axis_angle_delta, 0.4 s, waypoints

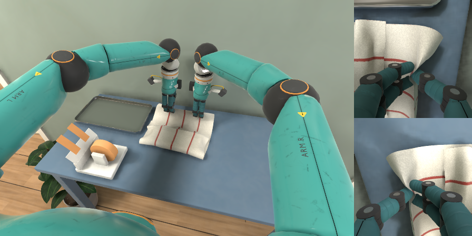R 630 -62 49, -3 1 -100, -100 5 3, 0, tips 0 -9 147, 12 3 148, -12 4 148. L 632 53 50, -3 -1 -100, 100 -5 -3, 0, tips 0 6 147, 12 -6 148, -12 -5 148. Base. Camera 87 -108 539, 70 17 -69, 24 -97 0

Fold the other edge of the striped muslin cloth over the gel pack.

right position: -4.8 0.3 3.6; thumb: 0.0 1.4 -0.6; index: 0.0 -1.1 -0.6; middle: 0.0 -1.2 -0.6
left position: -4.9 0.3 3.5; rotation: -0.03 -0.36 0.93 0.1; thumb: 0.0 -1.5 -0.7; index: 0.0 1.1 -0.5; middle: 0.0 1.2 -0.5
base: 0.0 0.0 0.0
